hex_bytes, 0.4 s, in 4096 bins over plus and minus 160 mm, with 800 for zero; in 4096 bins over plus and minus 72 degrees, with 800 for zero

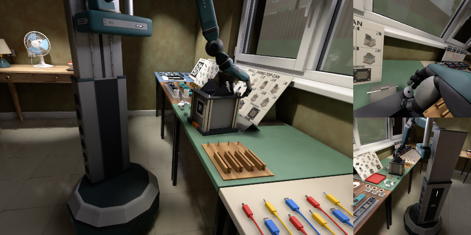R 299 192 842, 18 95 26, 83 0 -56, 36, tips 15 19 124, 24 70 125, 6 71 125. Base. Camera 1095, 2 36 93, 100 -5 0

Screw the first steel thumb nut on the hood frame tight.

81D7F98038095CF4EBAA18008337FC800800800800800800800800800
